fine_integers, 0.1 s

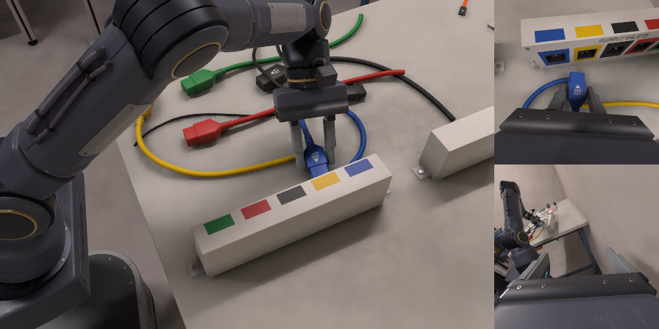R 457 -101 1037, -9 95 -29, 97 1 -25, 110. L 38 641 873, 61 -5 -79, -7 -100 0, 40. Camera 491 442 1538, -57 11 -81, 23 97 -4
45657,-10124,103702,-14967,-12558,-8240,11000,3783,64139,87335,29466,-1010,10073,3968

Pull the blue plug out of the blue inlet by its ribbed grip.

45656,-10115,103705,-14968,-12558,-8243,11000,3795,64145,87328,29432,-1018,10106,4984
